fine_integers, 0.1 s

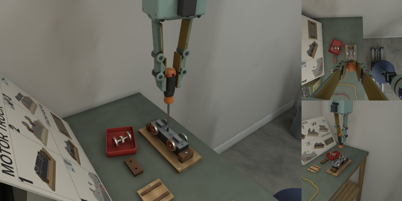R 655 -442 229, -1 -3 -100, -99 17 1, 32. Camera 976 -64 477, -48 -69 -54, -82 57 0
65463,-44235,22921,20032,-23819,190,3186

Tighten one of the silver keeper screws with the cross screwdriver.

65471,-44240,22666,17351,-25825,135,10
